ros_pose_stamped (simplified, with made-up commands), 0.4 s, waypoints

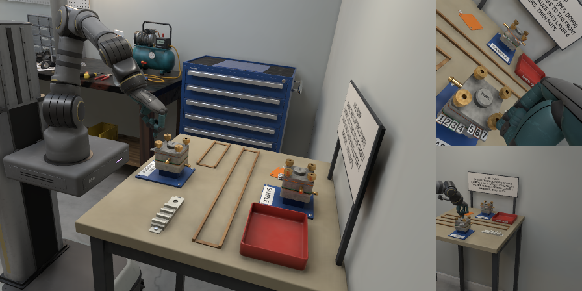R 424 -104 124, 0 0 -100, 99 -17 0, 0, tips 18 37 67, 15 39 104, 5 37 62. Base. Camera 760 -772 420, -22 89 -39, 96 28 9
pose: {position: {x: 0.4240, y: -0.1040, z: 0.1236}, orientation: {x: 0.764, y: 0.646, z: 0.000, w: 0.001}}
gripper: {position: 0.0000}
thumb: {thumb_x: 0.0179, thumb_y: 0.0369, thumb_z: 0.0674}
index: {index_x: 0.0146, index_y: 0.0392, index_z: 0.1042}
middle: {middle_x: 0.0050, middle_y: 0.0366, middle_z: 0.0624}
base: {forward: 0.0000, left: 0.0000, turn_left: 0.000}

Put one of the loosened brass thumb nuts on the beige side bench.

pose: {position: {x: 0.4367, y: -0.1050, z: 0.1327}, orientation: {x: 0.764, y: 0.646, z: 0.000, w: 0.000}}
thumb: {thumb_x: 0.0181, thumb_y: 0.0373, thumb_z: 0.0676}
index: {index_x: 0.0139, index_y: 0.0399, index_z: 0.1044}
middle: {middle_x: 0.0050, middle_y: 0.0359, middle_z: 0.0626}
base: {forward: -0.0001, left: 0.0000, turn_left: 0.000}
